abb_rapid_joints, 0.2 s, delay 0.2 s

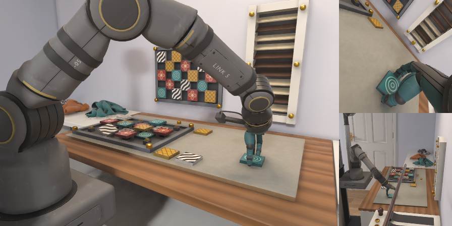R joints 70 40 30 90 20 32 -68, 472 -315 24, 1 0 -100, 100 5 1, 54, tips 13 6 104, 18 72 106, 3 73 105. Torso joints 477. Base. Camera -126 -440 270, 82 54 -21, 55 -84 -1
MoveAbsJ [69.6,40.3,29.6,89.9,20.4,31.8,-68.4], vmax, fine, tool0;
g_MoveTo 54.0;
Set_thumb [12.9,5.7,104.4];
Set_index [17.7,72.1,105.6];
Set_middle [3.2,72.5,104.8];
Set_torso [477.5];
Set_base [0.0,0.0,0.0];

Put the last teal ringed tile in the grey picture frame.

MoveAbsJ [69.5,38.6,29.5,89.7,20.4,33.3,-67.3], vmax, fine, tool0;
g_MoveTo 36.5;
Set_thumb [13.9,21.3,103.5];
Set_index [17.9,63.0,104.7];
Set_middle [3.2,65.2,104.0];
Set_base [-0.1,-0.1,0.0];
